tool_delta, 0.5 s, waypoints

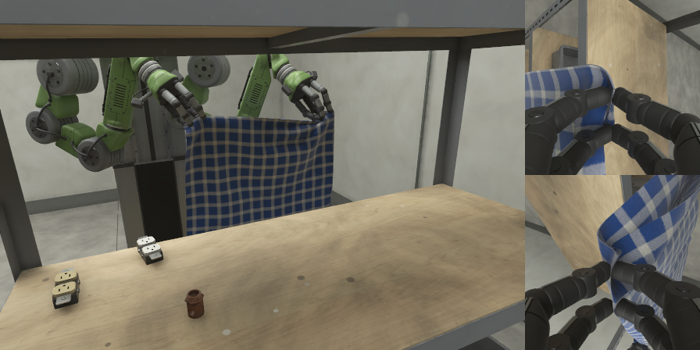R -171 110 834, 66 68 -31, -17 54 82, 0, tips 19 -7 145, 18 6 146, -18 9 148, -18 -6 149. L 172 124 969, 61 65 -46, 24 -70 -67, 0, tips 18 6 145, 18 -9 146, -18 -4 147, -18 4 147. Camera 1298, -1 30 95, 100 4 0

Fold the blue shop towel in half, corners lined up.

R552504593492519497500t499530479i500456464m500452461r500549458 L463480595513487497500t500469479i500542468m500546461r500457462
